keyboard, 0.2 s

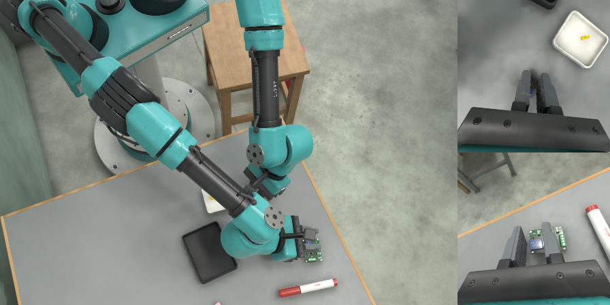R 182 1114 274, 84 54 8, 9 0 -100, 26. L 50 1127 389, -40 86 -33, -63 0 77, 14. Camera 1147, -1 91 41, 100 1 0

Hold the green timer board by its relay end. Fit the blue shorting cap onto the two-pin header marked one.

R> f1 L> x1
